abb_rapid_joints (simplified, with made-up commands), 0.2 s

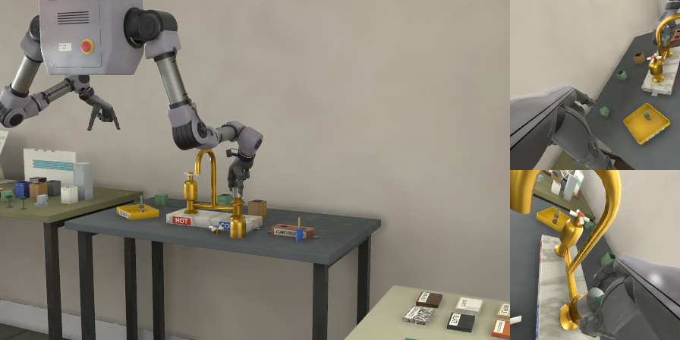R joints 0 16 93 45 -69 -52, 441 -290 146, -1 0 -100, 67 75 0, 55, tips 14 11 124, 24 81 125, 5 81 125, -11 40 61, -27 38 56. L joints -6 36 132 45 -80 -5, 414 304 358, 0 0 -100, -85 53 0, 71, tips 15 12 123, 26 -105 125, 5 -44 74, -11 -40 66, -27 -38 59. Torso joints 713. Base. Camera -1674 -1403 561, 89 44 -14, 44 -90 0
T_ROB_R: MoveAbsJ [0.3,16.1,92.7,44.6,-68.8,-52.1], v10, fine, tool0;
T_ROB_R: g_MoveTo 54.6;
T_ROB_R: Set_thumb [14.5,11.2,123.9];
T_ROB_R: Set_index [23.5,80.7,125.5];
T_ROB_R: Set_middle [5.0,81.0,125.4];
T_ROB_R: Set_ring [-11.4,40.4,60.8];
T_ROB_R: Set_little [-27.2,38.0,55.8];
T_ROB_L: MoveAbsJ [-6.3,36.4,132.0,45.0,-80.1,-5.1], v10, fine, tool0;
T_ROB_L: g_MoveTo 71.4;
T_ROB_L: Set_thumb [14.8,12.1,123.0];
T_ROB_L: Set_index [25.9,-104.9,124.6];
T_ROB_L: Set_middle [5.0,-43.7,74.0];
T_ROB_L: Set_ring [-11.3,-40.0,65.8];
T_ROB_L: Set_little [-27.1,-37.8,59.2];
Set_torso [712.6];
Set_base [0.0,0.0,0.0];

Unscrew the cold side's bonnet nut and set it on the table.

T_ROB_R: MoveAbsJ [-0.1,10.6,93.7,37.5,-67.7,-48.4], v200, fine, tool0;
T_ROB_R: g_MoveTo 70.8;
T_ROB_R: Set_thumb [14.5,3.2,124.9];
T_ROB_R: Set_index [24.5,91.7,125.5];
T_ROB_R: Set_middle [5.0,92.0,125.4];
T_ROB_R: Set_ring [-11.5,39.6,65.0];
T_ROB_R: Set_little [-27.4,37.7,58.0];
T_ROB_L: MoveAbsJ [-6.2,36.2,132.0,44.9,-80.3,-5.2], v10, fine, tool0;
T_ROB_L: Set_thumb [15.0,12.7,123.4];
T_ROB_L: Set_index [26.1,-104.9,124.9];
T_ROB_L: Set_middle [5.0,-43.3,73.9];
T_ROB_L: Set_ring [-11.4,-40.0,65.9];
T_ROB_L: Set_little [-27.4,-37.7,59.3];
